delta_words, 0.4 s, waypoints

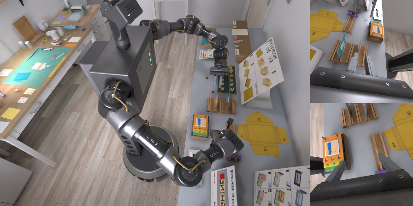R 268 932 471, 12 81 57, 98 1 -22, 98. L 311 883 793, -17 64 -75, -98 0 22, 22. Base. Camera 1018, -9 79 61, 99 12 0

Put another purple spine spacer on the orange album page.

R right 62 down 20 near 72 tipnear 10 tipleft 2 L right 0 B500500500
